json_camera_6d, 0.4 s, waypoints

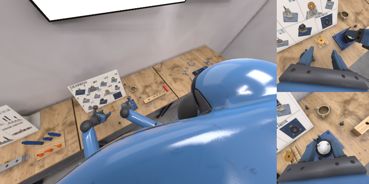R -88 107 862, 1 -16 99, 100 2 -1, 52. L -270 170 765, 15 -15 98, 97 19 -12, 60. Base. Camera 881, 0 -51 -86
{"right": {"position": [-0.088, 0.107, 0.862], "rotation": [0.022, -0.986, -0.163, 1.000, 0.024, -0.011], "gripper": 0.052}, "left": {"position": [-0.270, 0.170, 0.765], "rotation": [0.172, -0.969, -0.175, 0.974, 0.194, -0.118], "gripper": 0.060}, "base": [0.000, 0.000, 0.000]}

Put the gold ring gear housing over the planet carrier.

{"right": {"position": [-0.081, 0.060, 0.862], "rotation": [-0.031, -0.985, -0.172, 0.999, -0.036, 0.025], "gripper": 0.092}, "left": {"position": [-0.270, 0.171, 0.765], "rotation": [0.172, -0.969, -0.175, 0.974, 0.194, -0.118], "gripper": 0.060}, "base": [0.000, 0.000, 0.000]}
